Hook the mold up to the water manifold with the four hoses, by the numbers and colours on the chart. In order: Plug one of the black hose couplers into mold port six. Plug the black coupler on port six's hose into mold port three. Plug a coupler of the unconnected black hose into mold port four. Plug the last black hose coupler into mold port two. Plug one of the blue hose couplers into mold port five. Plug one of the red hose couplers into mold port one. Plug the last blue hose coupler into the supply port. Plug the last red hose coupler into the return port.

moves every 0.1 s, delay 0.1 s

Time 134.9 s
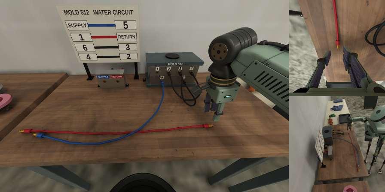C540 R569578314524597500502500600036e583544232 E498540

R501532503500497500500
R501536502500497501500
R501535501500497501500e505515496
R500531501e500503495
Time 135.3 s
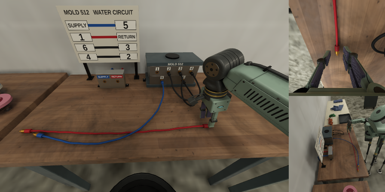C540 R569591314523597500498500600036e586551232 E498540

R500520500e497494494
R500511499e496492495
R500504500
hold
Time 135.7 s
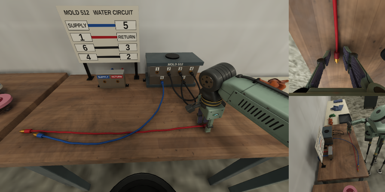C540 R569599314524597501497500600036e585550230 E498540

hold
R500501500500500500464
hold
hold
